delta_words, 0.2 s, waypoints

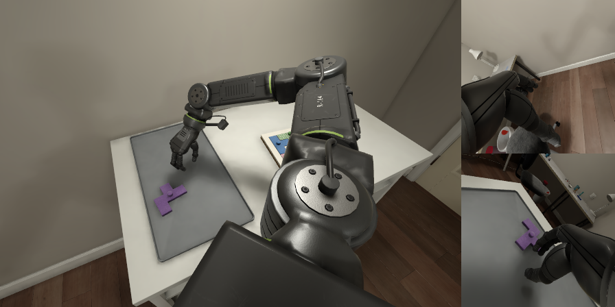R -128 494 436, 0 100 0, -69 0 -72, 31, tips 12 17 105, 19 61 105, 5 61 105, -8 34 56, -18 33 50. L -402 312 -329, 0 100 0, 87 0 -49, 81, tips 13 10 103, 18 -89 104, 3 -90 105, -11 -90 102, -24 -88 86. Base. Head -61 46. Camera 1368, 0 72 69, 100 0 0

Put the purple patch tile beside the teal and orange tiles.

R left 39 down 9 near 52 ccw 10 close 1t500500500i500500500m500500500r500500500l500500499 L right 1 tipaway 0 B500500500 E501500
